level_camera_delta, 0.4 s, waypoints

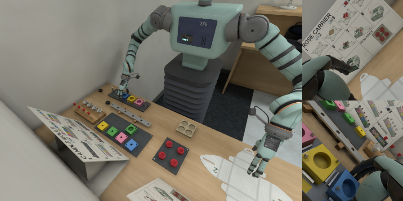R -214 636 758, 0 100 0, -54 0 -84, 57, tips 12 4 105, 18 74 105, 3 74 106. L 339 486 211, 0 100 0, 56 0 83, 81, tips 13 10 103, 18 -89 104, 3 -89 105. Base. Camera 1467, -2 67 74, 100 3 0

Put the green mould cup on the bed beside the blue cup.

R502461493500500500499t501500500i500500500m500500500 L500500500500500500500
